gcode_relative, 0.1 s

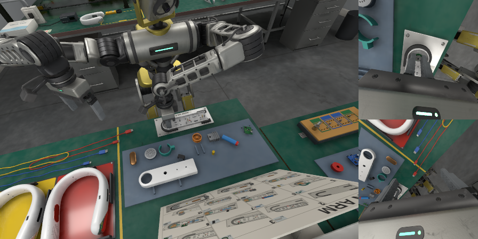R 322 -307 952, 0 0 -100, -63 -78 0, 110. L 313 -55 772, 0 0 -100, -100 1 0, 14. Base. Camera 754 -96 1325, -62 13 -77, 27 96 -6

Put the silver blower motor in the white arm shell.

T2 G91 G1 X0.0 Y0.0 Z0.0 A-0.1 B-0.1 C0.0 S29.3
